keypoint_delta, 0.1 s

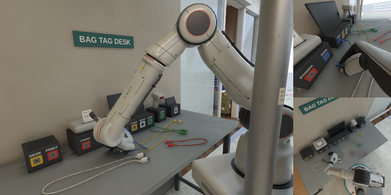R -195 399 712, -52 75 40, 64 4 77, 0, tips 22 55 176, 24 77 178, 9 62 94, -14 58 84, -30 58 76. Base. Camera 1268, -1 20 98, 100 5 0

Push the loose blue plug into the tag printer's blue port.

R501498500496500496502500503t505545477i509455474m500500497r500501497l500501497 B500500500
